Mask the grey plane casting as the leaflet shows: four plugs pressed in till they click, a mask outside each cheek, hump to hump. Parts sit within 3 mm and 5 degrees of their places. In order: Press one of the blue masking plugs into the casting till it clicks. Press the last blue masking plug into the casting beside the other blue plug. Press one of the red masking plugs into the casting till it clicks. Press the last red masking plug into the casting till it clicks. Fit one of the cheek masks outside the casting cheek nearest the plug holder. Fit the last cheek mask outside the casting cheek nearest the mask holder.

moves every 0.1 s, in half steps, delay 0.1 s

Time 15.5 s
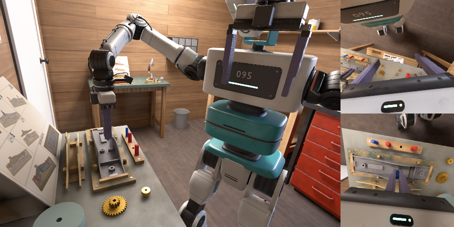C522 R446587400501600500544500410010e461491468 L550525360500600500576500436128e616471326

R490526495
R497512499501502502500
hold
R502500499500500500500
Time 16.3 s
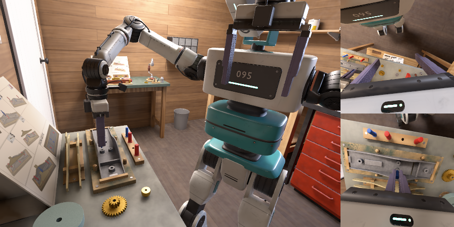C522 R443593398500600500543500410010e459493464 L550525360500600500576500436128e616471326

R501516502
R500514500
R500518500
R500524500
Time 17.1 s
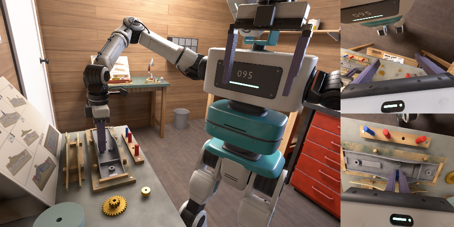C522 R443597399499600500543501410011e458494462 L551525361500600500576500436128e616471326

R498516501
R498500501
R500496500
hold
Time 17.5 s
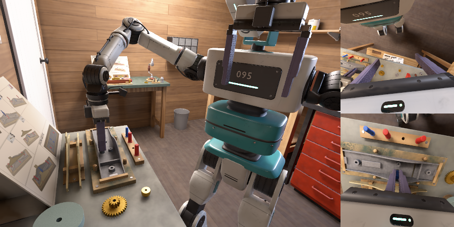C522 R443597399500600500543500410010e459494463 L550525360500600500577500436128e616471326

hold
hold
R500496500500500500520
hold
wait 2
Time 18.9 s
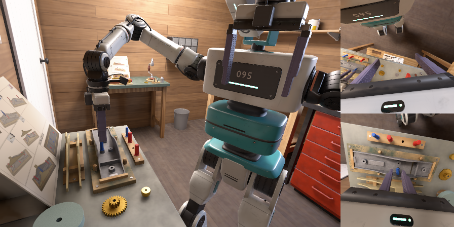C522 R444585401500600500543500410030e461491467 L550525360500600500576500436128e616471326

R535492585
R542506598e518552613
R544512597
R536518574
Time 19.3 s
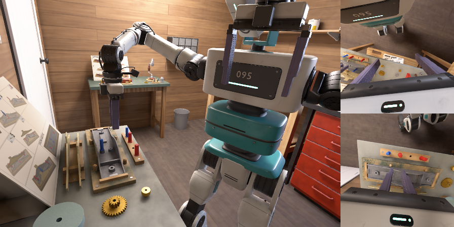C522 R451583419500600499543499410030e464496488 L550525360500600500576500436128e616471326

R523522551
R517522541e512550538
R516526537e518510527
R512546527e513498519
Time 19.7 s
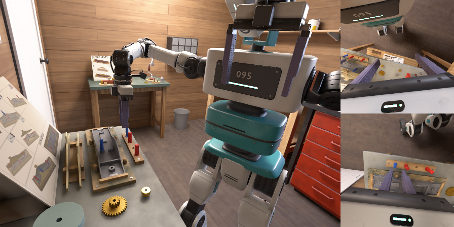C522 R457587429500600499543499410030e468513503 L550525360500600500576500436128e616471326

R509564518e501508504
R503558508
R501540502
R500520500
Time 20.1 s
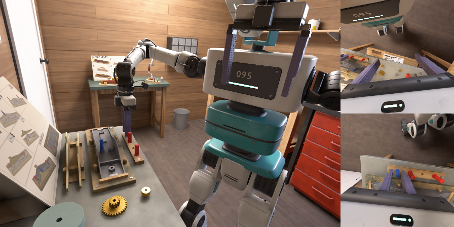C522 R458599433500600500543500410030e469513505 L550525360500600500576500436128e616471326

hold
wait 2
R500500500500500500469
hold
hold
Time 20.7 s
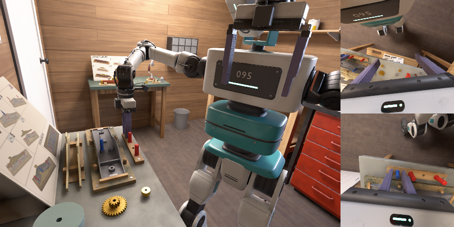C522 R458601433500600500543500410030e468515505 L550525360500600500576500436128e616471326

hold
hold
hold
R500488500
R499468498
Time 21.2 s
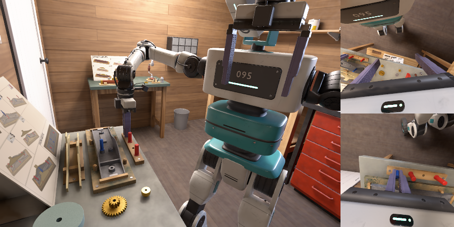C522 R458601433500600500543500410010e468515505 L550525360500600500576500436128e616471326

R497460492
R497466486
R495472481e485594493
R493474481e482654479
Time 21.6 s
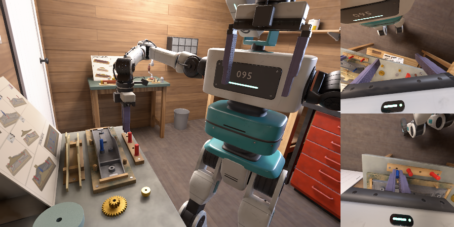C522 R458593431500600500543500410010e468516505 L550525360500600500576500436128e616471326

R490476478e482662451
R489476464e477618425
R487478452e472568419
R485478446e471526426
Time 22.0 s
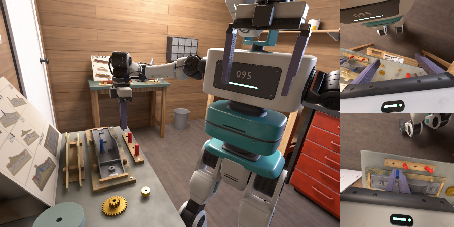C522 R456588425501600500543499410010e464545496 L550525360500600500576500436128e616471326

R483476436e468492431
R481476424e467476427
R479494425e476478439
R481524437e486486462
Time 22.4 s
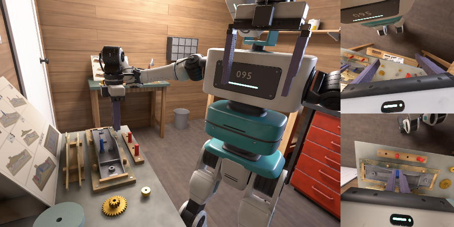C522 R452583411500600501543501410010e457547479 L550525360500600500576500436128e616471327

R489544459e495490485
R495548481e500498506
R498534494
R500516500
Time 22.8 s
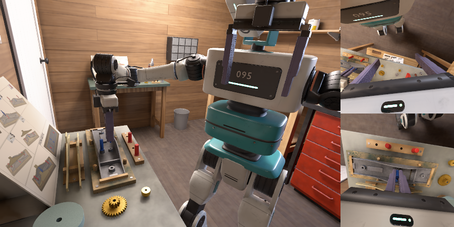C522 R449590402500600501543501410010e455545473 L550525360500600500576500436128e616471326

hold
R500500500
hold
R500504500
R500510500
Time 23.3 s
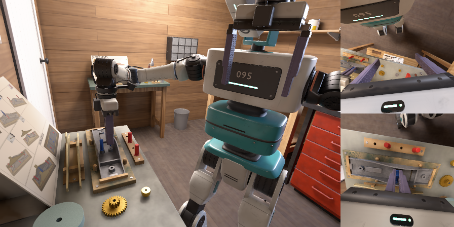C522 R449592402500600500543500410010e455545474 L550525360500600500576500436128e616471326

R500514500
R500516500
R500518500
R500522500
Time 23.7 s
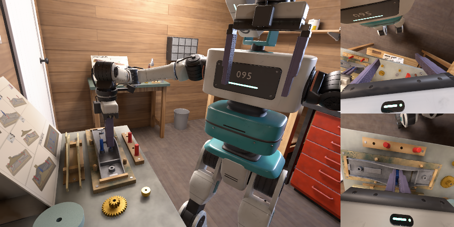C522 R449595402500600500543500410010e456546474 L550525360500600500576500436128e616471326

R500524500
R498530501
R498534501
hold
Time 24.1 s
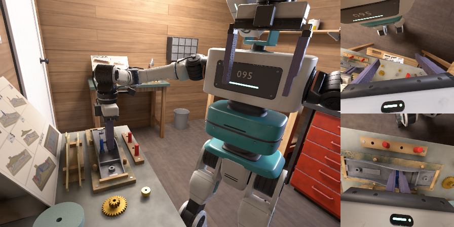C522 R449597402499600500543500410010e456546475 L551525360500600500576500436128e616471326

R500522500
R500504500
R500498500
R500496500
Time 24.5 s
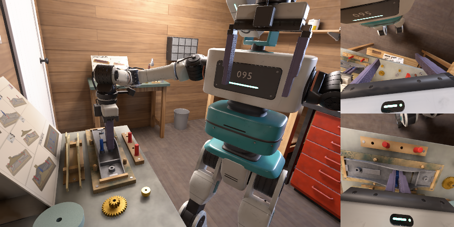C522 R449597402500600500543500410010e456547474 L550525360500600500577500436128e616471326

hold
hold
R500496500500500500520
hold
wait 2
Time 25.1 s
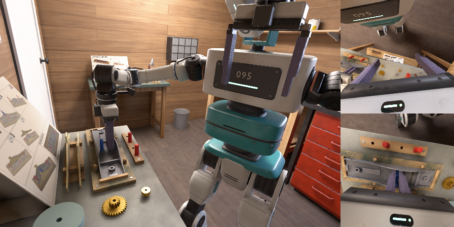C522 R449597402500600500543500410010e456546475 L550525360500600500576500436128e616471327

hold
hold
hold
R500486500
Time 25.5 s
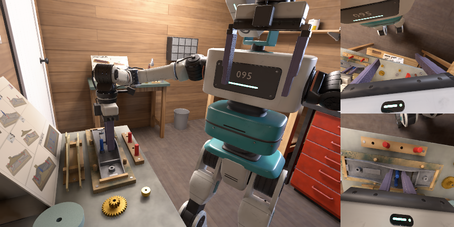C522 R449596402500600500543500410030e456546475 L550525360500600500576500436128e616471327

R500464500
R504444499e492470495
R510436498e489454493
R527450499e491454499
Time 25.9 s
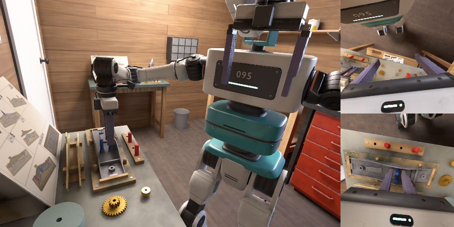C522 R450589401500600500543500410030e455543473 L550525360500600500576500436128e616471326

R547478496e495472498
R566502493e497494492
R583518489e498508484
R581530490
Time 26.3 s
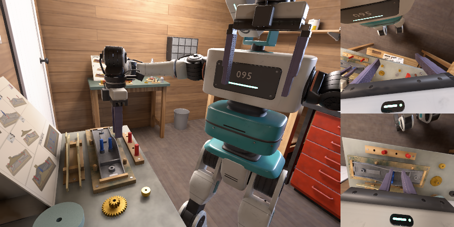C522 R459583401499600500543500410030e453537472 L550525360500600500577500436128e616471326

R567540492
R544552497
R520558497
R504552499
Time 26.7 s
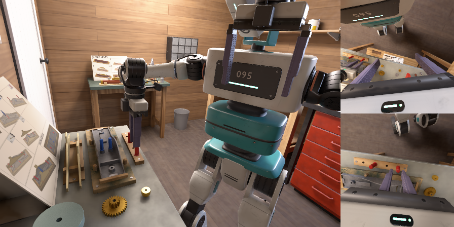C522 R474592399499600500543500410030e454541469 L550525360500600500576500436128e616471326

R500538500
R500522500
hold
R498502501
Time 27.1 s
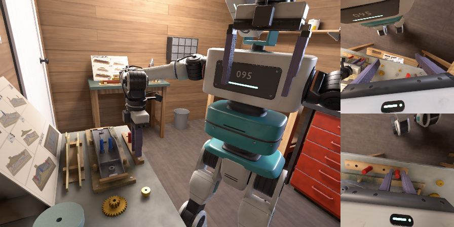C522 R474600399500600500543500410030e454544470 L550525360500600500576500436128e616471326

hold
R500500500500500500469
hold
hold
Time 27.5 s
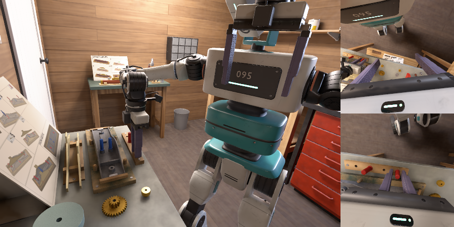C522 R474601399500600500543500410030e454544471 L550525360500600500576500436128e616471326

hold
hold
R500486500
R499466498
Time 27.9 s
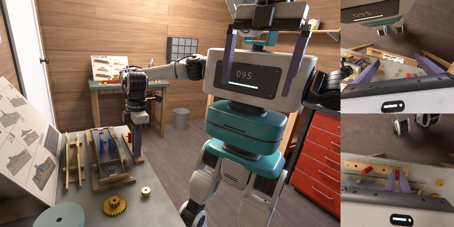C522 R474601399500600500543500410013e454544471 L550525360500600500576500436128e616471326

R493450488
R482442473
R469452450e490474448
R455476429e491472435
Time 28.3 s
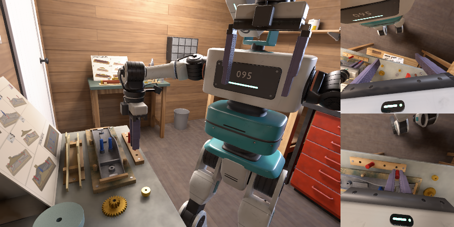C522 R472591396500600500543500410013e453542466 L550525360500600500576500436128e616471326

R447496419
R449510419
R459518434
R474524458
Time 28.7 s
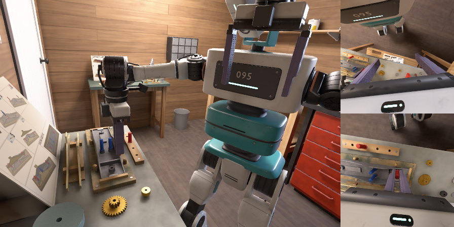C522 R462588380501600501543501410013e453538451 L550525360500600500576500436128e616471327

R487520481
hold
hold
hold
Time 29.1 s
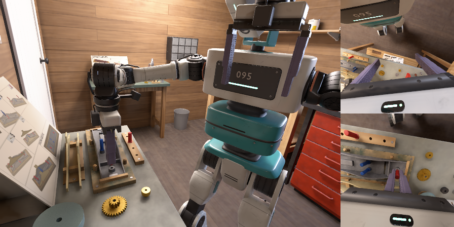C522 R459592374500600500543500410013e453540447 L550525360500600500576500436128e616471327

R500508500
R500514500
R500516500
R500514500
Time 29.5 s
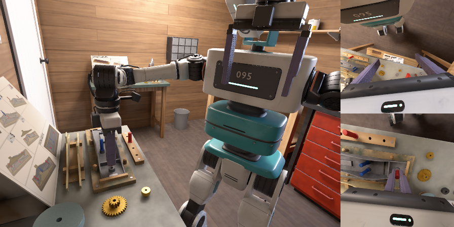C522 R459594374500600500543500410013e453541447 L550525360500600500576500436128e616471327

R500518500
R500524500
R500528500
R500532500
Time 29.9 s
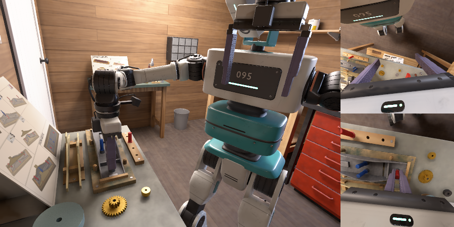C522 R459597374500600500543500410013e454542448 L550525360500600500576500436128e616471327

R500534500
R498530501
R498516501
R498500501
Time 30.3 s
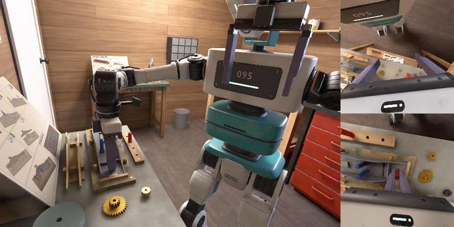C522 R459597374500600500543500410013e454542448 L550525361500600500576500436128e616471326

R500496500
hold
hold
hold
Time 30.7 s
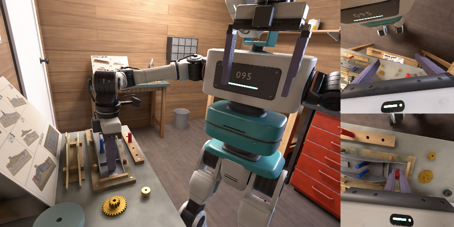C522 R459597374500600500543500410013e454542448 L550525360500600500576500436128e616471327

R500496500500500500517
hold
hold
hold
R500496500
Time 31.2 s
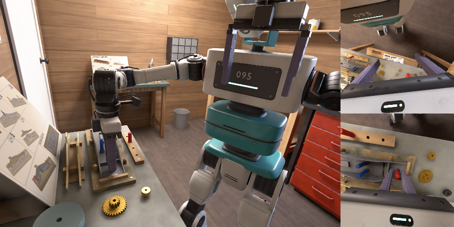C522 R459596374500600500543500410030e454542448 L550525360500600500576500436128e616471327

R500478500
R501454502
R501436508e494464502
R502430518e492450514
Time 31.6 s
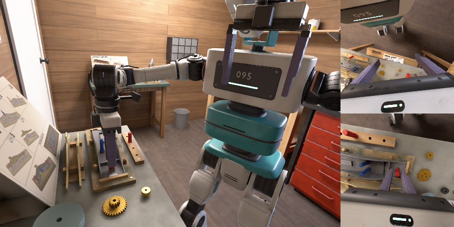C522 R459591374500600500543500410030e453540447 L550525360500600500576500436128e616471327

R504450541e492464537
R506474562e494486560
R507490583e497494580
R509494595
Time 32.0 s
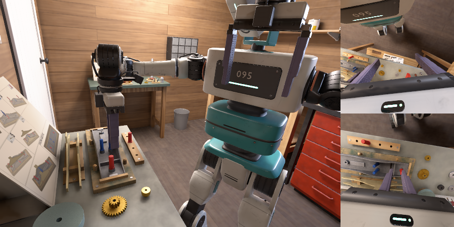C522 R459580382500600500543500410030e452533455 L550525360500600500577500436128e616471326

R512496598
R512500598
R510512597
R510524592
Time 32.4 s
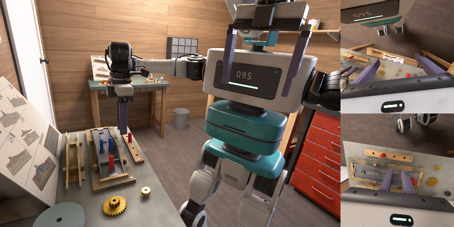C522 R462579403499600500543500410030e454531476 L550525360500600500576500436128e616471326

R508546576
R505564556
R503570531
R502564512
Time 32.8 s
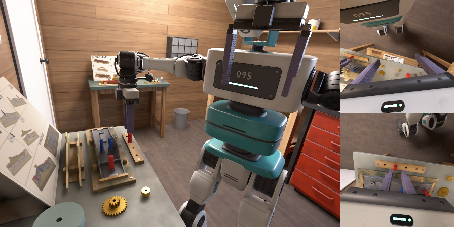C522 R463589420500600500543500410030e461530495 L550525360500600500576500436128e616471326

R501550502
R500534500
R500516500
R500504500
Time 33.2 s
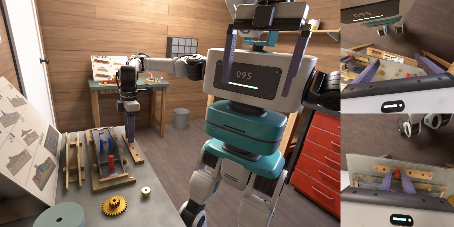C522 R464600421500600500543500410030e462531496 L550525360500600500576500436128e616471326

hold
hold
R500500500500500500470
hold
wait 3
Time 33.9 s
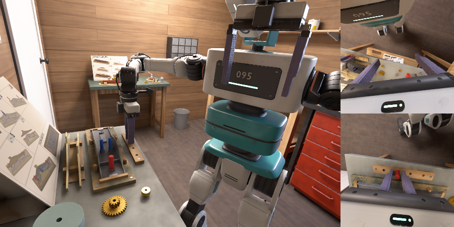C522 R464601422500600500543500410020e462531497 L550525360500600500576500436128e616471327

hold
R500490500
R500474500
R491458503
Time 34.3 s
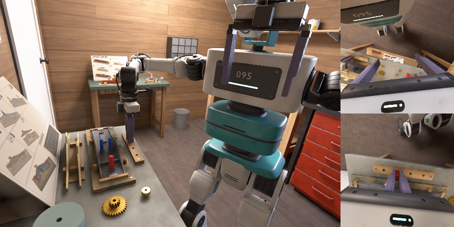C522 R464600421500600500543500410013e462531497 L550525360500600500576500436128e616471327

R479448508
R459452515
R434470524
R417486530
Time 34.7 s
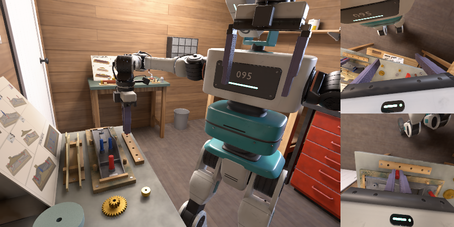C522 R459590423500600500543500410013e463529498 L550525360500600500576500436128e616471327

R412496532
R413502530
R419508528
R435514521
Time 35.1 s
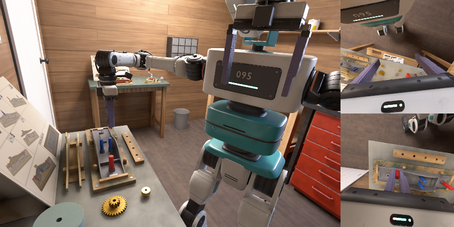C522 R440588430501600500543499410013e464528500 L550525360500600500576500436128e616471326

R461522514
R481520507
hold
hold
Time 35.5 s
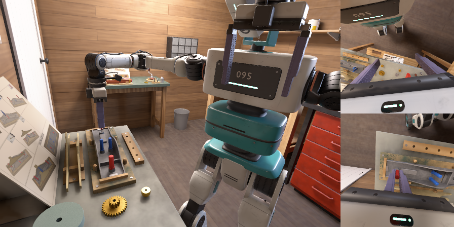C522 R430592433501600500543500410013e464529500 L550525360500600500576500436128e616471326

R500500500
hold
R500504500
R500510500
R500514500
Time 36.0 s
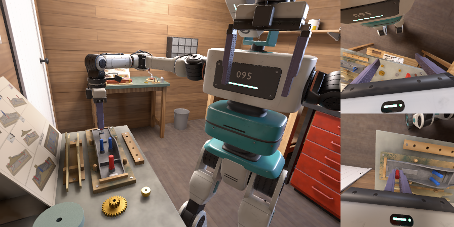C522 R430593433500600500543500410013e464529500 L550525360500600500576500436128e616471327

R502514499
R502516499
R500522500
R500526500
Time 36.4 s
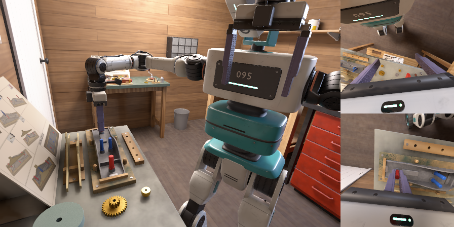C522 R430596433500600500543500410013e464529500 L550525360500600500576500436128e616471326

R500528500
R500534500
hold
R500524500
R500506500
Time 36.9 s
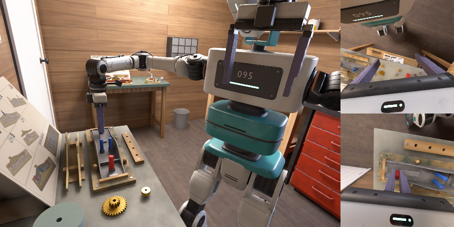C522 R430597433500600500543500410013e464529500 L551525360500600500576500436128e616471326

R500498500
R500496500
hold
hold
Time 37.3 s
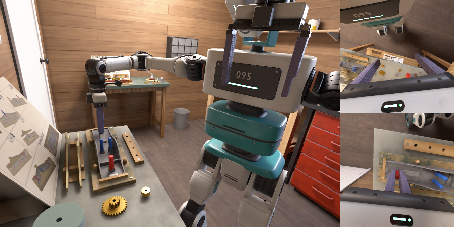C522 R430597433500600500543500410013e464529500 L550525360500600500577500436128e616471326

hold
R500500500
hold
hold
hold
R500500500500500500513
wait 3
